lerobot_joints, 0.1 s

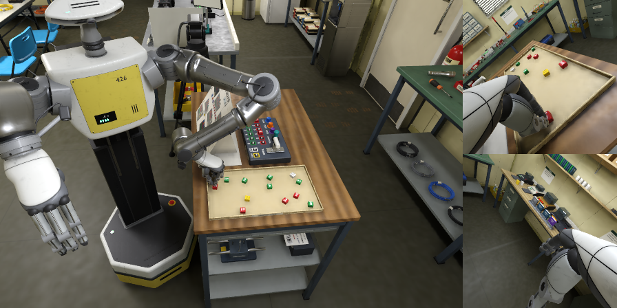R joints 79 66 -37 102 -107 98 -133, 606 -224 423, 0 0 -100, 100 0 0, 104, tips 9 -10 133, 25 112 135, 7 113 135, -11 113 131. L joints 81 47 -108 133 -127 98 -17, 395 231 35, 0 0 -100, -59 -80 0, 0, tips 17 -42 134, 19 -55 136, 7 -47 74, -11 -45 66. Torso joints 787. Base. Camera 1033 -152 899, -59 43 -69, 57 82 3
{"right_j1.pos": 79.2, "right_j2.pos": 65.8, "right_j3.pos": -36.9, "right_j4.pos": 101.7, "right_j5.pos": -106.8, "right_j6.pos": 98.4, "right_j7.pos": -132.7, "right_grip.pos": 100, "right_thumb_x.pos": 8.8, "right_thumb_y.pos": -10.0, "right_thumb_z.pos": 133.1, "right_index_x.pos": 24.9, "right_index_y.pos": 112.2, "right_index_z.pos": 134.9, "right_middle_x.pos": 6.5, "right_middle_y.pos": 112.7, "right_middle_z.pos": 135.3, "right_ring_x.pos": -11.4, "right_ring_y.pos": 113.1, "right_ring_z.pos": 131.3, "left_j1.pos": 81.5, "left_j2.pos": 47.4, "left_j3.pos": -107.8, "left_j4.pos": 133.0, "left_j5.pos": -127.4, "left_j6.pos": 98.4, "left_j7.pos": -16.9, "left_grip.pos": 0, "left_thumb_x.pos": 17.2, "left_thumb_y.pos": -42.2, "left_thumb_z.pos": 134.2, "left_index_x.pos": 18.5, "left_index_y.pos": -55.2, "left_index_z.pos": 135.6, "left_middle_x.pos": 7.0, "left_middle_y.pos": -47.4, "left_middle_z.pos": 73.9, "left_ring_x.pos": -10.8, "left_ring_y.pos": -44.5, "left_ring_z.pos": 65.7, "t1.pos": 787.4, "forward.pos": 0.0, "left.pos": 0.0, "turn_left.pos": 0.0}

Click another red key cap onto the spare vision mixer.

{"right_j1.pos": 79.2, "right_j2.pos": 65.8, "right_j3.pos": -36.8, "right_j4.pos": 101.7, "right_j5.pos": -106.8, "right_j6.pos": 98.4, "right_j7.pos": -132.7, "right_grip.pos": 100, "right_thumb_x.pos": 8.8, "right_thumb_y.pos": -9.9, "right_thumb_z.pos": 133.1, "right_index_x.pos": 24.9, "right_index_y.pos": 112.2, "right_index_z.pos": 134.9, "right_middle_x.pos": 6.5, "right_middle_y.pos": 112.7, "right_middle_z.pos": 135.4, "right_ring_x.pos": -11.4, "right_ring_y.pos": 113.0, "right_ring_z.pos": 131.4, "left_j1.pos": 81.9, "left_j2.pos": 47.8, "left_j3.pos": -107.5, "left_j4.pos": 133.4, "left_j5.pos": -126.8, "left_j6.pos": 98.5, "left_j7.pos": -16.9, "left_grip.pos": 0, "left_thumb_x.pos": 18.1, "left_thumb_y.pos": -45.9, "left_thumb_z.pos": 133.3, "left_index_x.pos": 19.3, "left_index_y.pos": -51.8, "left_index_z.pos": 133.8, "left_middle_x.pos": 6.9, "left_middle_y.pos": -47.4, "left_middle_z.pos": 73.8, "left_ring_x.pos": -10.8, "left_ring_y.pos": -44.6, "left_ring_z.pos": 66.3, "t1.pos": 787.4, "forward.pos": 0.0, "left.pos": 0.2, "turn_left.pos": 0.0}
